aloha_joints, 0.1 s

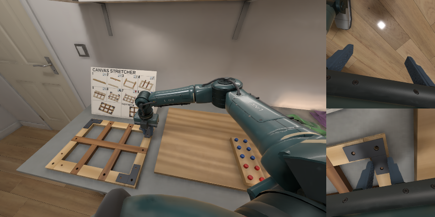R joints 84 23 -101 83 -94 76 91, 500 -87 863, 0 0 -100, -51 -86 0, 29. L joints -15 31 -54 41 -146 8 -153, 21 369 402, 1 -1 -100, -1 100 -1, 110. Torso joints 403. Base. Head -20 39. Camera 110 -29 1341, 73 -27 -63, -34 -94 0
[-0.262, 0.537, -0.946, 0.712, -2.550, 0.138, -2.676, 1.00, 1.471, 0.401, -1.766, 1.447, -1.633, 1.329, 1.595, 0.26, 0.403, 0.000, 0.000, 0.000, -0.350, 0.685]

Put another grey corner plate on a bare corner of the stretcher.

[-0.262, 0.537, -0.946, 0.712, -2.550, 0.138, -2.676, 1.00, 1.467, 0.400, -1.768, 1.445, -1.636, 1.325, 1.595, 0.00, 0.403, 0.000, 0.000, 0.000, -0.347, 0.686]
